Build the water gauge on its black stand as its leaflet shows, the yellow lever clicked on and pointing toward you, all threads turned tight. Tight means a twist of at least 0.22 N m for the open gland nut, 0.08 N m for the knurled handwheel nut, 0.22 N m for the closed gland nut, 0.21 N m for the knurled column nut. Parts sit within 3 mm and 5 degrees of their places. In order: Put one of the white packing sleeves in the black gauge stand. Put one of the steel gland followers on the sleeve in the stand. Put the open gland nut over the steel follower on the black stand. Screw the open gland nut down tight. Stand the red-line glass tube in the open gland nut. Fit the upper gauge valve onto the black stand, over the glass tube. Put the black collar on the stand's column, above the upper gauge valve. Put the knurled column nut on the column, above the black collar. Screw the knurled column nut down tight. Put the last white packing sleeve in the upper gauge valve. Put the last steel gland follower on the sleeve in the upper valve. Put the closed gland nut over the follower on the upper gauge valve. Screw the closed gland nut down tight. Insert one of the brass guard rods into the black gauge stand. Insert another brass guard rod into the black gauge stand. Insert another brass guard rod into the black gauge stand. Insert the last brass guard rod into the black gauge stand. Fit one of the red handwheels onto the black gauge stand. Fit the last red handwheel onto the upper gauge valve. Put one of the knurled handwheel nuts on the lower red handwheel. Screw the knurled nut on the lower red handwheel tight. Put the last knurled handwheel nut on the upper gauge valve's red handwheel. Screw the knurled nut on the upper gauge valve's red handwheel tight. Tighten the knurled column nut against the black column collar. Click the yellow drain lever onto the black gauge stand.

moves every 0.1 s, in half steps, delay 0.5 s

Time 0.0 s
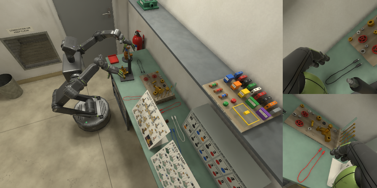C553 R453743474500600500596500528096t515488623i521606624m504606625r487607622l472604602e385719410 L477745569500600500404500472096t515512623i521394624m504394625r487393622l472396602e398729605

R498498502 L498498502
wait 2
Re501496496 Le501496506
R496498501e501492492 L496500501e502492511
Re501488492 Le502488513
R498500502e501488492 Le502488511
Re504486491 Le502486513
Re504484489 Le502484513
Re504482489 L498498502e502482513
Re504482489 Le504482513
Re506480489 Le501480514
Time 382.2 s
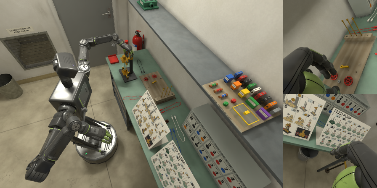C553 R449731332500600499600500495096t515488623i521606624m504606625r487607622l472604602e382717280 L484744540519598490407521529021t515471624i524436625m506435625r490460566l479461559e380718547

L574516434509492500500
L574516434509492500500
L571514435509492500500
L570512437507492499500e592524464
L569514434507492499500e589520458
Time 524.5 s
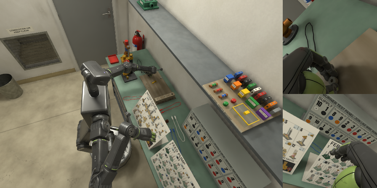C553 R515731333500600500598500519096t515488623i521606624m504606625r487607622l472604602e461717266 L539821553500600500530500405009t516465624i524441625m506440625r491460563l479461557e476749509

L497458500
L498472499r500499498l500499498
hold
hold
Lr500499499l500499499
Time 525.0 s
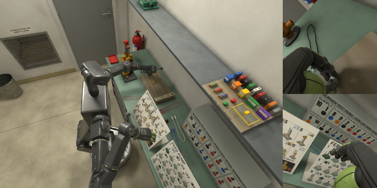C553 R515731333500600500598500519096t515488623i521606624m504606625r487607622l472604602e461717266 L539815553500600500530500405009t516465624i524441626m506440625r490460559l479460554e474745511

L498494499
L490478499500506500500
L480456501500512500500r499498499
L469434502500516500500
L463420500498520499500
L460414500498524499500
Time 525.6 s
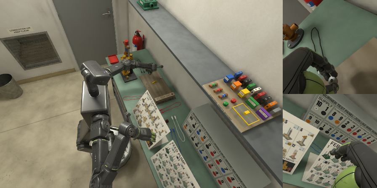C553 R515731333500600500598500519096t515488623i521606624m504606625r487607622l472604602e461717266 L539811553500600500530500405009t516465624i524441626m506440625r490459557l478458551e473743512

L460412500499524502500
L463414500499524502500e441464526
L463414500499524502500e444462523
L463412500500524500500
L462414499498522499500
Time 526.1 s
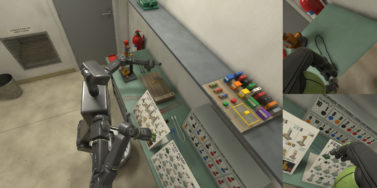C553 R515731333500600500598500519096t515488623i521606624m504606625r487607622l472604602e461717266 L533795553500600500516500401009t516465624i524441626m506440625r490457556l478458551e458735524

L460410500497522500500
L463412500499524502500
L463414500500524500500
L463414500500524500500
L463412500499524502500
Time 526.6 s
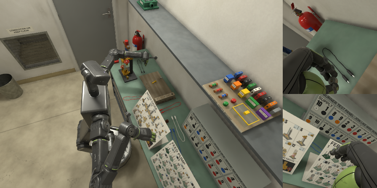C553 R515731333500600500598500519096t515488623i521606624m504606625r487607622l472604602e461717266 L522772553500600501493501400009t516465624i524441626m506440625r490457556l478458551e441726529

L464414498498522499500
L470432498498518499500
L480454499500512500500
L490476499
L496490499500502500500
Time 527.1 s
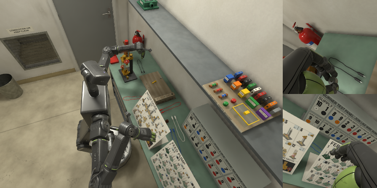C553 R515731333500600500598500519096t515488623i521606624m504606625r487607622l472604602e461717266 L512748554500600500471500404009t516465624i524441626m506440625r490457556l478458551e430722531

L498498499
hold
B500501500
B495507500
B487518500
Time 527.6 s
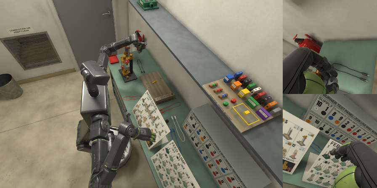C553 R515731333500600500598500519096t515488623i521606624m504606625r487607622l472604602e461717266 L507735554500600500460500409009t516465624i524441626m506440625r490457556l478458551e428721531

B478529500
B471538501
B466544501
B466545501
B469541501
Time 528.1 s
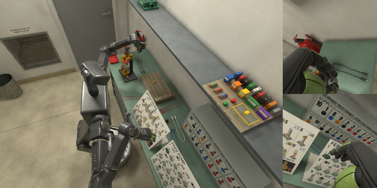C553 R515732334500600500598500519096t515488623i521606624m504606625r487607622l472604602e458717269 L506735554500600500459500409009t516465624i524441626m506440625r490457556l478458551e424721534

Lt501483494i498510496 B474534501
B482523500
B491511500
hold
hold
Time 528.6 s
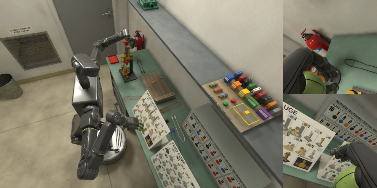C553 R492730354501600499598499520096t515488623i521606624m504606625r487607622l472604602e437717288 L482735575501600500460500408009t516465624i524441626m506440625r490457556l478458551e403721553

hold
hold
hold
hold
hold
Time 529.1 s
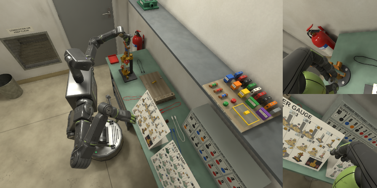C553 R485731360500600500598500520096t515488623i521606624m504606625r487607622l472604602e432718294 L475735581501600500460500409009t516465624i524442625m506440625r490457556l478458551e397721558

hold
hold
L488518495500508500500
L474540496500516500500
L459564501500524500500
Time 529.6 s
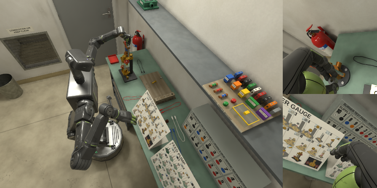C553 R485731361500600499598500520096t515488623i521606624m504606625r487607622l472604602e431717294 L475735581500600500460500408009t516465624i524442625m506440625r490457556l478458551e397721558

L449578501500530500500
L445586500500532500500
L446586501498534499500
L448586499498534499500
L448586499498532499500e424504474
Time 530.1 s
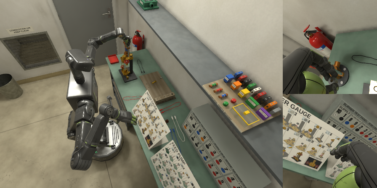C553 R486731360500600500598500520096t515488623i521606624m504606625r487607622l472604602e431717294 L473741581500600500452500412009t516465624i524442625m506440625r490457556l478458551e387724557

L450584499500532500500e439506476
L450586499500534500500e447502475
L454588498498532499500e459500480
L468586494498530499500e478500489
L513574482500522500500e515500510
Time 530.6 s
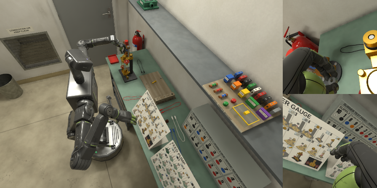C553 R485731360500600500598500520096t515488623i521606624m504606625r487607622l472604602e431717294 L458766581500600500428500431009t516465624i524442625m506440625r490457556l478458551e363725551

L553558472502512501500e546502527
L562536472e553504527
L547518480e540502518
L523506488e521502510
hold
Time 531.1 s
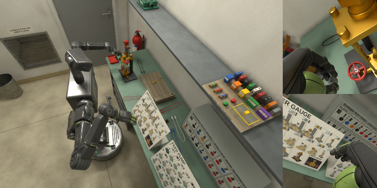C553 R485731360500600500598500520096t515488623i521606624m504606625r487607622l472604602e431717294 L447790580500600500411500455009t516465624i524442625m506440625r490457556l478458551e356726548

hold
hold
L501498498
hold
L501502498498500499500
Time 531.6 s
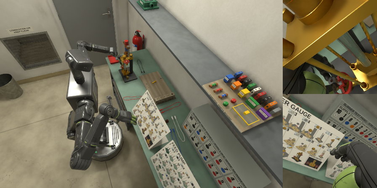C553 R485731360500600500598500520096t515488623i521606624m504606625r487607622l472604602e431716294 L459798575499600500409499458009t516465624i524442625m506440625r490457556l478458551e365726552

L500506500497500497500
L502514501497500497500
L502520501497500497500
L500520500497500497500
L500514500
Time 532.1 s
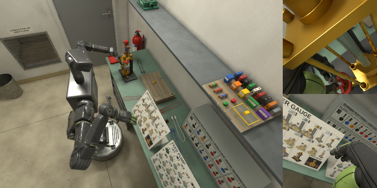C553 R485731360500600500598500520096t515488623i521606624m504606625r487607622l472604602e431716294 L459798575500600500409500458009t516465624i524442625m506440625r490457556l478458551e365726552

L500508500
hold
L503502500
hold
hold
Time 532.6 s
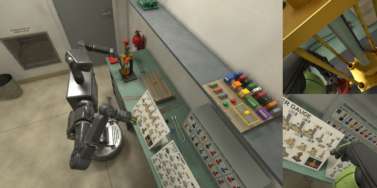C553 R485731360500600500598500520096t515488623i521606624m504606625r487607622l472604602e431716294 L459802575502600497409501458009t516465624i524442625m506440625r490457556l478458551e367726553

L500500500500522500500
L500500500499544502500
L502502501499552502500
L503500500498556499500
L503500500498562499500
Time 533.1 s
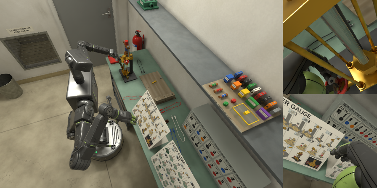C553 R485731360500600500598500520096t515488623i521606624m504606625r487607622l472604602e431716294 L459803575502600497409501458009t516466624i524443625m506441625r490457556l478458551e367726553

L503500500498566499500
L503500500498574499500
L503498500500586500500
L506496500500576500500
L506496500498540499500
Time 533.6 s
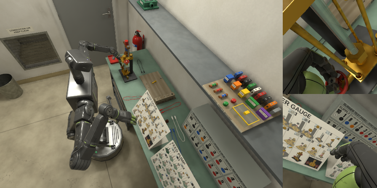C553 R485731360500600500598500520096t515488623i521606624m504606625r487607622l472604602e431716294 L459803575500600496400500505009t516466624i524443625m506441624r490457556l478458551e371727554

L504498498498512499500
L503498500500502500500t497482494m500505498
hold
hold
L504498498t498490497i499505499m500503499
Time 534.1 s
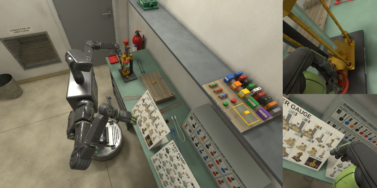C553 R485731360500600500598500520096t515488623i521606624m504606625r487607622l472604602e431716294 L459803576499600496421501561008t518466625i524443625m506442624r490457556l478458551e385728557

Lt500499500i500501500m500501500
Lt501502500i500498500m500498500
Lt500503500i500496500m500496500
Lt499505499i500493500m500493500r500501502l500501501
Lt497504499i500494500r500502504l500502504
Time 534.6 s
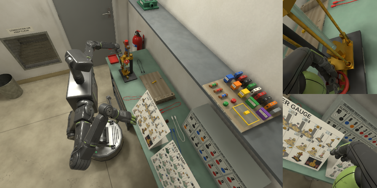C553 R485731360500600500598500520096t515488623i521606624m504606625r487607622l472604602e431716294 L459803576499600496421501562009t517466625i524442625m506442625r490457556l478458551e385728557

Lt496503499m500495501r501503505l501503504
Lt498501500r500501506l501501505
L497492497m500498501
L497480497t500499500m500498500r500500504l500500503
L492472503
L478472513i499500500r500500502l500500502
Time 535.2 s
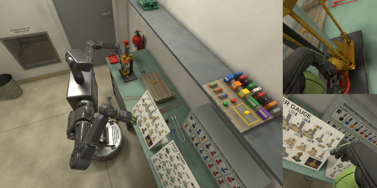C553 R485731360500600500598500520096t515488623i521606624m504606625r487607622l472604602e431716294 L460803576499600496421501562022t517473624i524435625m506436625r490459558l478460553e386728557

L470478519m501500500r500500502
L473488519m500501500l501500501
L484494512
L493496505
Lm500501500
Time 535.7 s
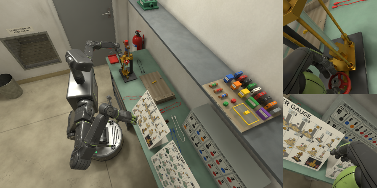C553 R485731360500600500598500520096t515488623i521606624m504606625r487607622l472604602e431716294 L458799577498600496421501562024t515473624i524435625m506433625r490460565l478461558e383728557

hold
hold
hold
Li500499500
Lt512495500i501489501m500496501
